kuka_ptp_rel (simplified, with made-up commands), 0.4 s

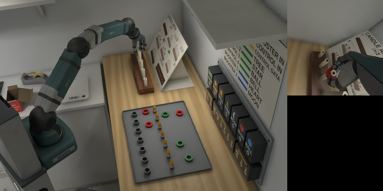R joints -12 48 56 45 1, 762 165 130, -11 -1 -99, 98 19 -11, 27, tips 16 25 124, 24 68 125, 6 66 125. Torso joints 568. Base. Camera -260 -1078 1131, 49 59 -64, 73 -68 -7

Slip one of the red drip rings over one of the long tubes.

PTP_REL {A1 -0.05, A2 2.80, A3 2.82, A4 -5.10, A5 0.01}
GRIP(12.0)
SET_thumb({thumb_x -1.0, thumb_y -0.9, thumb_z 0.6})
